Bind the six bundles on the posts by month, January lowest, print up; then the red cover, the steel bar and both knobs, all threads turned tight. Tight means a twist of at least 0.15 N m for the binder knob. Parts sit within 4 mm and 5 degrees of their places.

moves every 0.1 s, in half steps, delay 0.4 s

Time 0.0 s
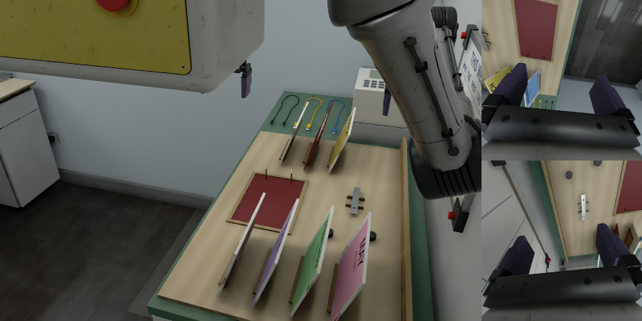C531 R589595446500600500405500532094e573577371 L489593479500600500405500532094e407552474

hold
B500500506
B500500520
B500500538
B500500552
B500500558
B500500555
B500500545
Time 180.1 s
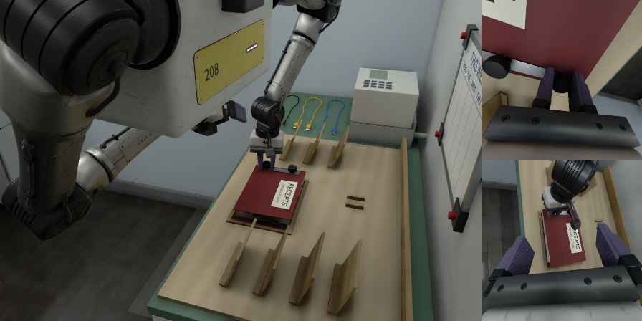C531 R490612479555555563583453469094e418600384 L517667511500600499403500526025e552550534

hold
L503500503500500497511
hold
hold
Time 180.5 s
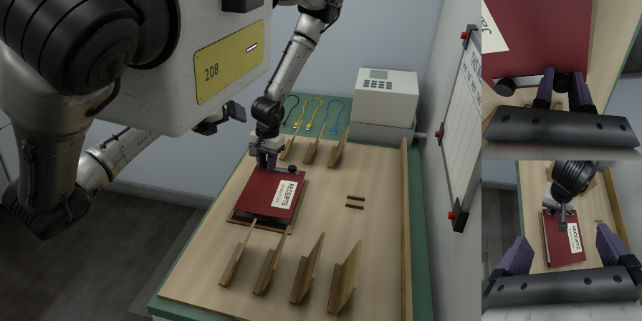C531 R490612479555555563583453469094e418600384 L517667511500600500418500557025e553550534

hold
hold
hold
L500500500
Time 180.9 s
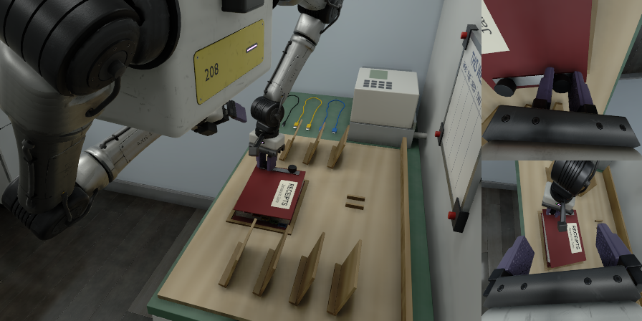C531 R490612479555555563583453469094e418600384 L517667511500600500418500558025e553550534

hold
hold
L500500500500458500500
L498500499500416500497
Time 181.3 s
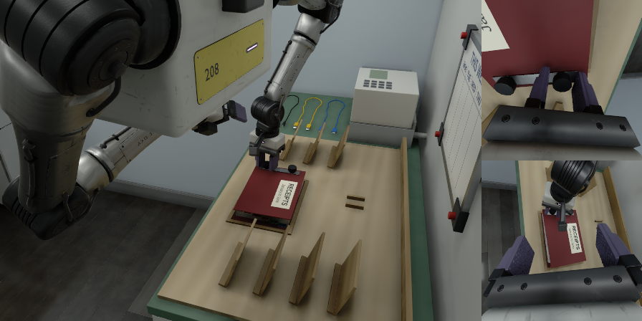C531 R490612479555555563582453469094e418600384 L517667512501600500418501558036e553550534

L498500499499400502500
L500500500499400502500
L502500501500400500500
L502500501500400500500
L500500500500400500500
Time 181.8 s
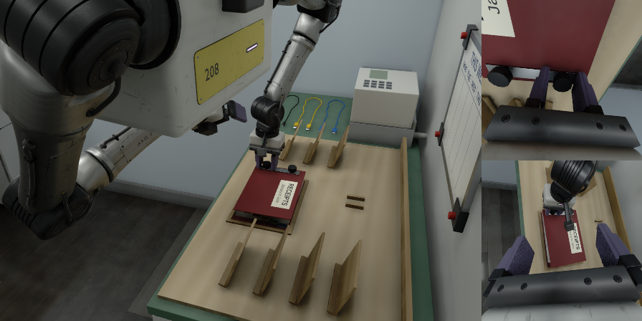C531 R490612479555555563583453469094e418600384 L517667512501600500405501530036e552550534

L500500500500400500482
L500500500500400500500
L503500500500406500500e500500500
L503500500500440500500
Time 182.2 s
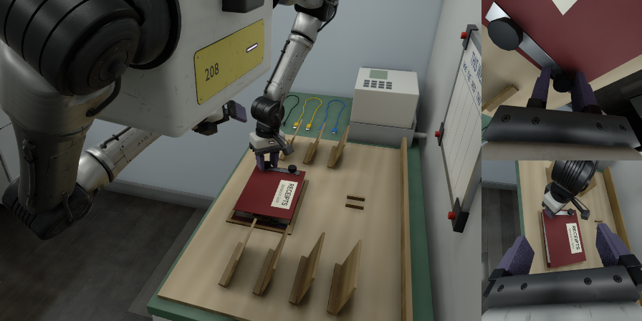C531 R490612479555555563583453469094e418600384 L517667512500600500410500456033e550550535

hold
hold
hold
L504500501500540500500
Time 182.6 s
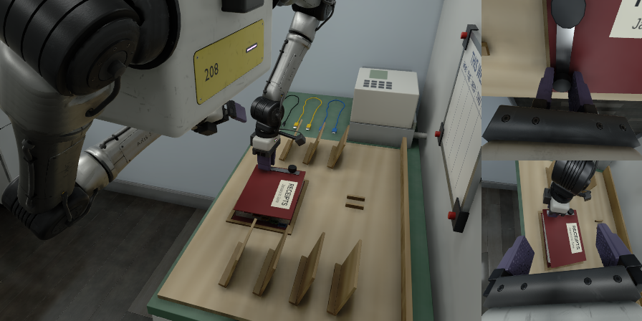C531 R490612479555555563583453469094e418600384 L517667511500600500463500407025e549549536

L504500501501580498500
L504500501501594498500
L503500500500598500500
L503500500500598500500
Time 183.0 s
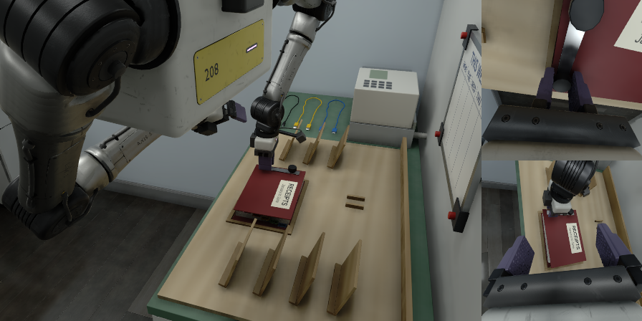C531 R490612479555555563583453469094e418600384 L517667511500600500472500404025e549549536

L503500500500598500500
L503500500498598499500
L503500500498598499500
L502500501501598498500
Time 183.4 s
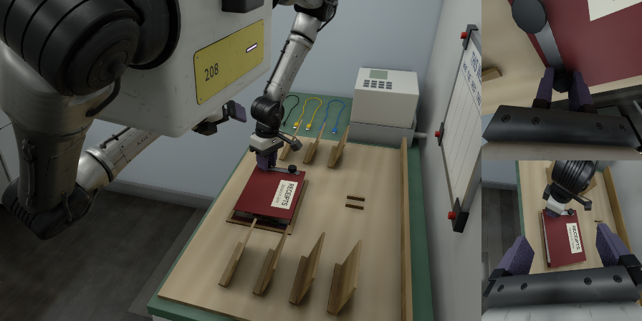C531 R490612479555555563583453469094e418600384 L517667512500600500420500439025e550550535

L502500501501590498500
L502500501500556500500
L502498501500522500500
hold
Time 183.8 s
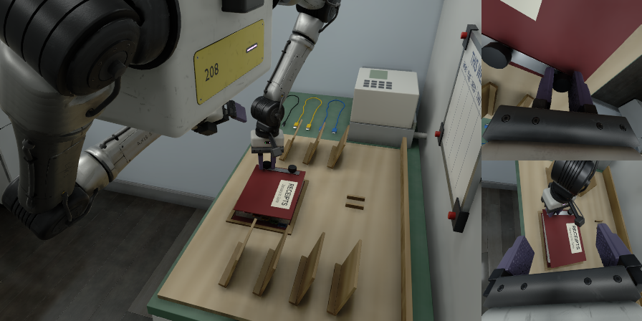C531 R490612479555555563583453469094e418600384 L517667511500600499400500499025e552550534

hold
L502498501500500500511
hold
hold
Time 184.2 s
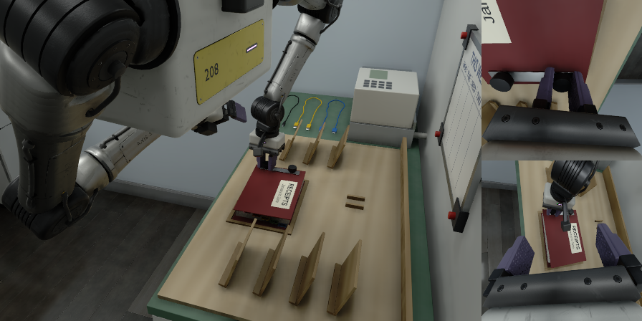C531 R490612479555555563583453469094e418600384 L517667511500600500412500548025e553550534

L500500500
hold
L498500499
hold
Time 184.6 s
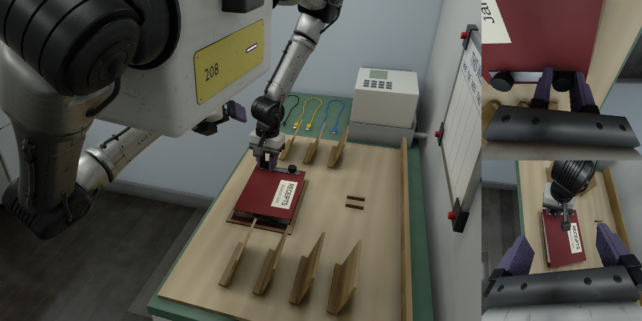C531 R490612479555555563582453469094e418600384 L517667512500600500413500549034e553550534

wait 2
L500480500
L503458500500500500540
L516438503500500500540
L531424500500500500540
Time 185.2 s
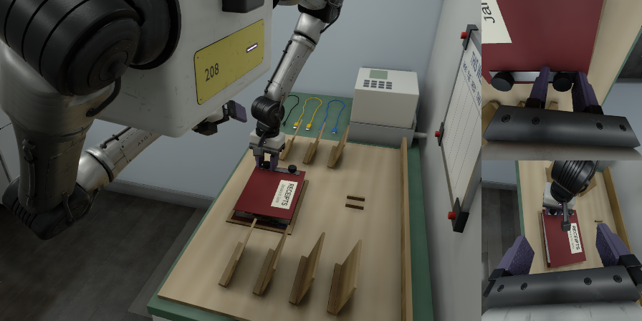C531 R490612479555555563582453469094e418600384 L517667512500600500413500549036e553550534

L548416501500500500540
L560414503500500500540
L561424501500500500540
L554438501500500500537
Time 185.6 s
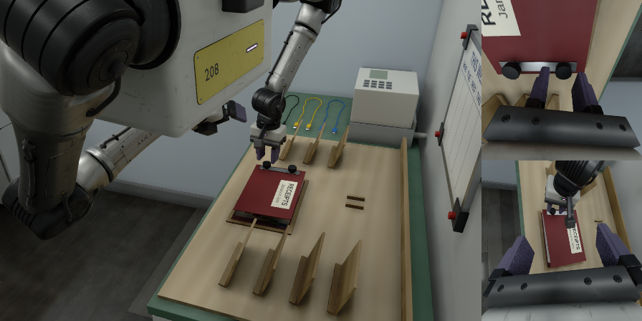C531 R490612479555555563583453469094e418600384 L518658512500600500413500549036e554542536

L544450500
L536460501
L524474499
L511490499
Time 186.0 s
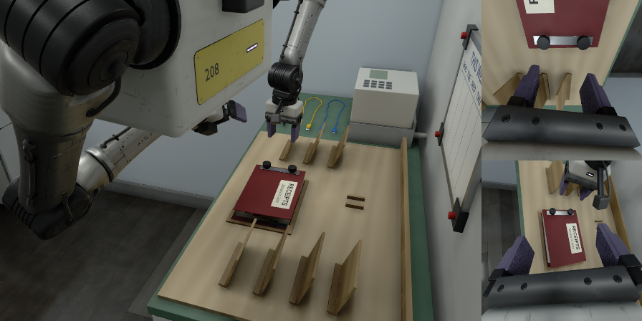C531 R490612479555555563582453469094e418600384 L530640512500600500413500549066e554520538

L503498500
hold
hold
hold
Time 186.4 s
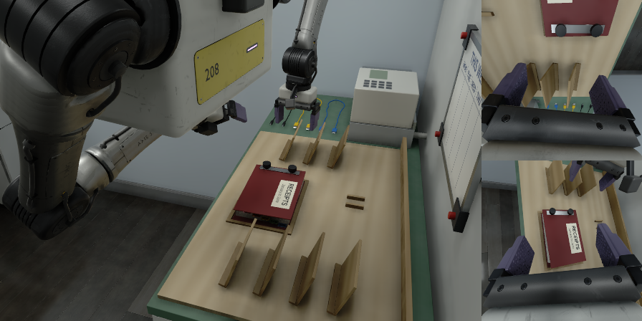C531 R490612479555555563582453469094e418600384 L538631512500600500413500549094e556509535

hold
hold
hold
hold
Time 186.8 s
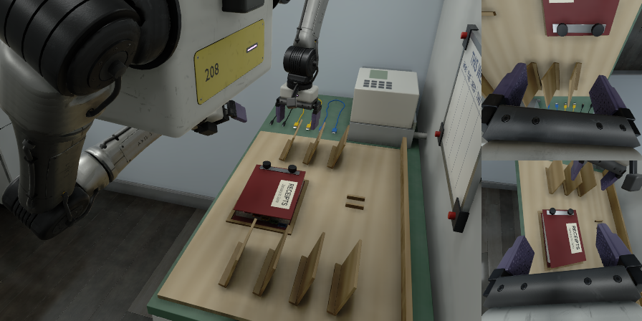C531 R490612479555555563582453469094e418600384 L539631512500600500413500549094e556508535

hold
hold
hold
hold
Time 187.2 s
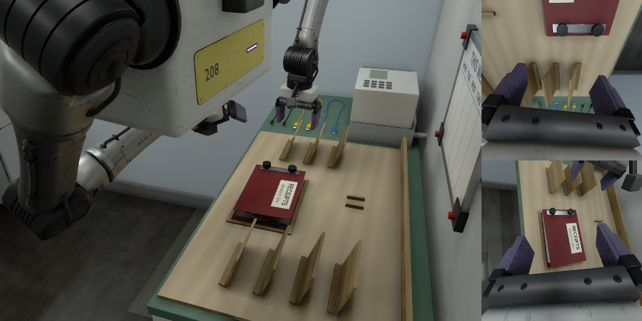C531 R490612479555555563582453469094e418600384 L539631512500600500413500549094e556508535

done
